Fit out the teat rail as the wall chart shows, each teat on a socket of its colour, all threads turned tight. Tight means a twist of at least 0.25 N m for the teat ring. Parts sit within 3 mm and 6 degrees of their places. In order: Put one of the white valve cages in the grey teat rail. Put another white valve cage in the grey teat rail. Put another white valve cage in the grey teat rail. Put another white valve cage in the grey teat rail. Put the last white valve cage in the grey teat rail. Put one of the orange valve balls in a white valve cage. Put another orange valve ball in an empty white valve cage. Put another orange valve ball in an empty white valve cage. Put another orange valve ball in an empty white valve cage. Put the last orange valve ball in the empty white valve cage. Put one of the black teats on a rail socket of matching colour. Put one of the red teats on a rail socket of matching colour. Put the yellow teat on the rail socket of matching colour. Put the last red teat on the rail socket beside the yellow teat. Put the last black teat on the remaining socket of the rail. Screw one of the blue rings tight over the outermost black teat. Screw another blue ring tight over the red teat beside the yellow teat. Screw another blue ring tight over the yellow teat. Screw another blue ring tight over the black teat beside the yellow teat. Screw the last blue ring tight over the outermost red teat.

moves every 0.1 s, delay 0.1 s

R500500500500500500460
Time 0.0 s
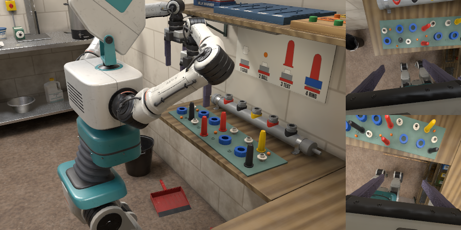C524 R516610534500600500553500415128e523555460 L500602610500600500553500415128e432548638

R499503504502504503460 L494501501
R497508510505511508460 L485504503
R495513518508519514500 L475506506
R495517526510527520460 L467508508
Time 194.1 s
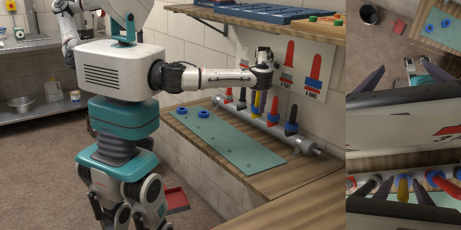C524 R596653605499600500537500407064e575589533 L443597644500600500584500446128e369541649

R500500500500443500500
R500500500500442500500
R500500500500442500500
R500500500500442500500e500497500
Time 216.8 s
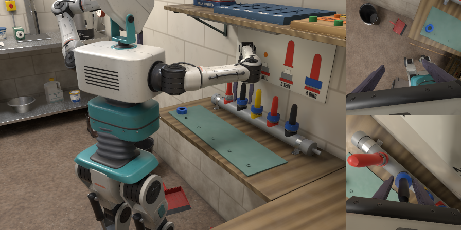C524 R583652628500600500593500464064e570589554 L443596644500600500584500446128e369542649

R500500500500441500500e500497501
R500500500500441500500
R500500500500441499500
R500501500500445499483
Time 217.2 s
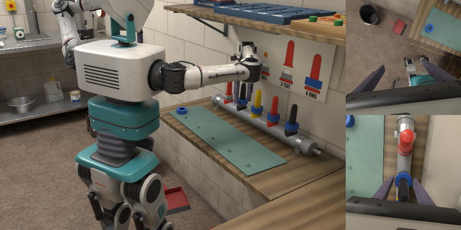C524 R583652628500600500586500551064e570588554 L443596644500600500584500446128e369541649

R500500500500464500500
R500500500500489500500
R500500500500521500500e500497499
R500500500500547500500
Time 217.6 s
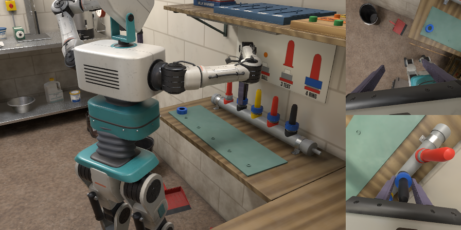C524 R583652628500600500548500587053e570589554 L443597644500600500584500446128e369541649

R500500500500557500500
R500500500500559500493e500501501
R500500500500560500504
R500500500500559500500
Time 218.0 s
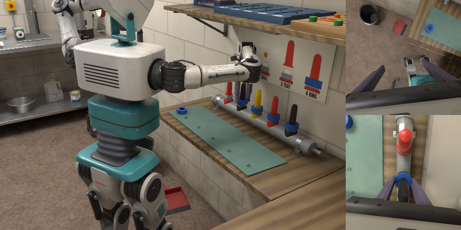C524 R583652628500600500596500528053e570589554 L443597644500600500584500446128e369541649

R500500500500559500500e500500499
R500500500500560500500
R500500500500560500500
R500500500500559500500e500498499
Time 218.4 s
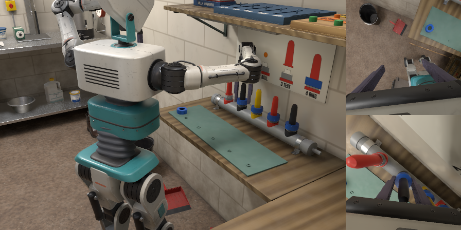C524 R583652628500600500581500442053e570589554 L443597644500600500584500446128e369541649

R500500500500559500500
R500500500500559500500
R500500500500559500500
R500500500501559500500e501499499
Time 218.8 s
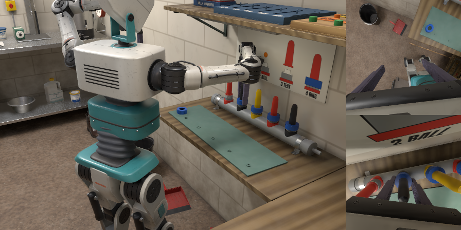C524 R583652628500600500505500400053e570589554 L443597644500600500584500446128e369541649

R500500500501560500500
R500500500501560500500
R500500500501559500500
R500500500500555500511
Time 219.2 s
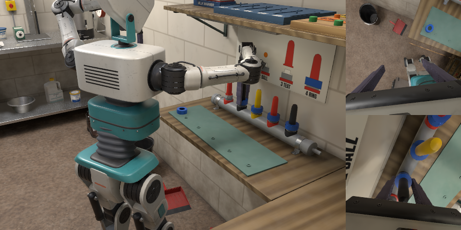C524 R583652628500600500425500434053e570590554 L443597644500600500584500446128e369542649

R500500500500536500500
R500500500501515500500
R500500500501504500500
hold
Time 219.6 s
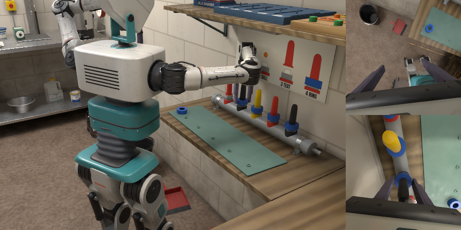C524 R583652628500600500401500483064e570591554 L443597644500600500584500446128e369541649

R500500500
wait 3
R500500500500476500500e500496500
R500500500500453500500
R500500500500445500500
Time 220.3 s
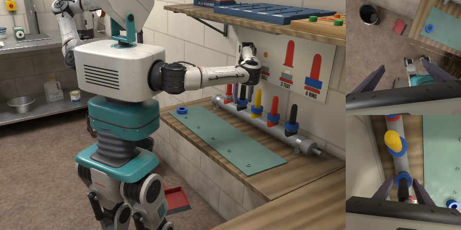C524 R583652628500600501402500479064e570590554 L443597644500600500584500446128e369541649

R500501500500444500500
R500500500500444499500e501496501
R500500500500444499500
R500499500500444500500
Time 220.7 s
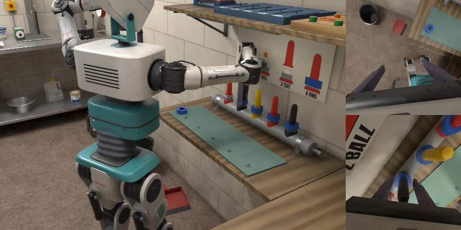C524 R583653628500600500459500409064e570590554 L443597644500600500584500446128e369541649

R500499500500444500500
R500500500500443500500e500497501
R500500500499443500500
R500500500500444500500
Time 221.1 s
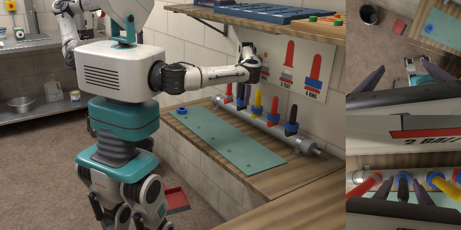C524 R583652628500600500542500409064e570589554 L443596644500600500584500446128e369541649

R500501500500444500500
R500500500500444500500e500498500
R500500500500444500500
R500500500500444499500
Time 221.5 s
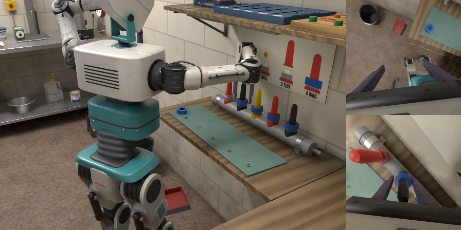C524 R583652628500600500596500472064e570589554 L443597644500600500584500446128e369541649

R500500500500444499500
R500500500500444500500e500498499
R500500500500448500478
R500500500500467500500
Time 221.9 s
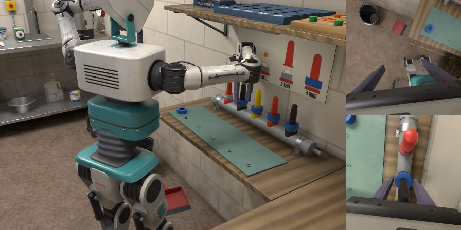C524 R583652628500600500584500554064e570589554 L443596644500600500584500446128e369541649

hold
hold
R500500500500500500500
hold
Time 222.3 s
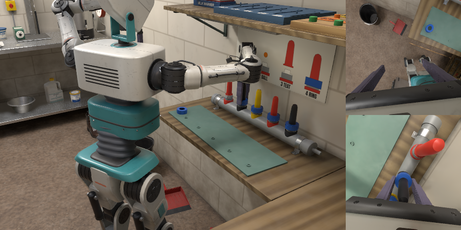C524 R583652628500600500565500576052e570589554 L443597644500600500584500446128e369541649

R500500500500504500500
R500500500500524500500
R500500500500546500500e500499499
R500500500500556500500
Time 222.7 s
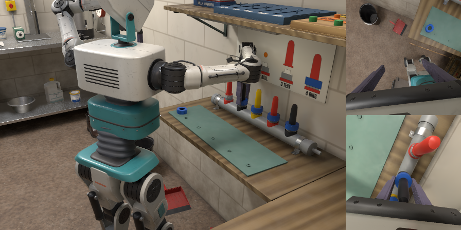C524 R583652628500600500576500565052e570589554 L443597644500600500584500446128e369541649

R500500500500557500500
R500500500500557500500e500501499
R500500500500558500500
R500500500500558500500
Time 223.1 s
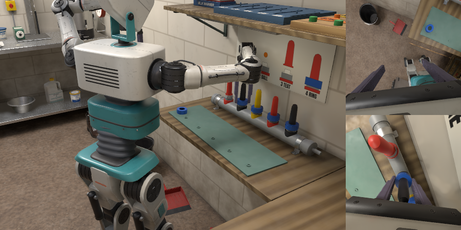C524 R583652628500600500599500485052e570589554 L443597644500600500584500446128e369541649

R500500500500557500500e500499500
R500500500500557500500
R500500500500558500500
R500500500500558500500e500499500
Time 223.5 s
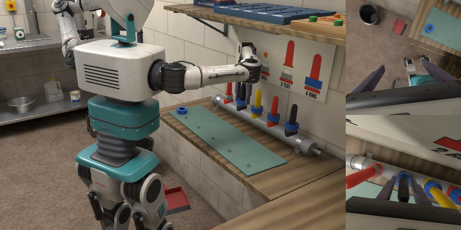C524 R583653628500600500553500415052e570589554 L443597644500600500584500446128e369541649

R500500500500556500500
R500500500500547500500
R500500500500536500500
R500500500500525500500
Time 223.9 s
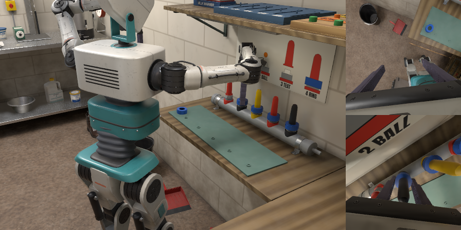C524 R583653628500600500475500403052e570590554 L443597644500600500584500446128e369541649

R500500500500517500500
R500500500500513500500
R500500500500510500500
R500500500500507500500
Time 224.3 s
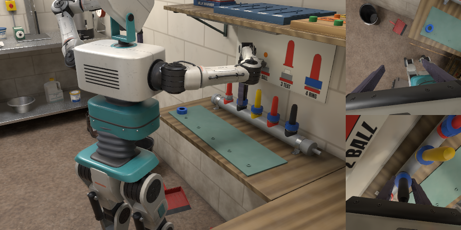C524 R583653628500600500450500413053e570590554 L443597644500600500584500446128e369541649

hold
hold
R500500500500503500514
hold
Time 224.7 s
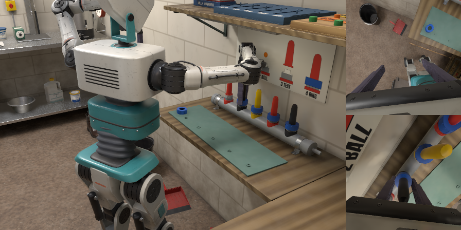C524 R583653628500600500447500415053e570590555 L443597644500600500584500446128e369541649

hold
hold
R500498500500499500500
R497490501500492500500
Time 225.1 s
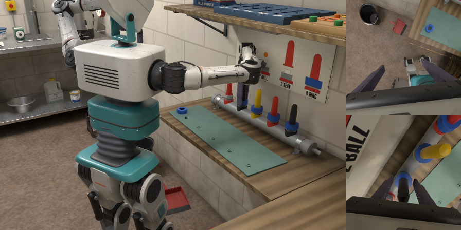C524 R583653628500600500445500416067e570590554 L443597644500600500584500446128e369541649

R492482502500485500500
R480481505500480500500
R468485509500477500500e498492506
R459493511500475500500e497494508
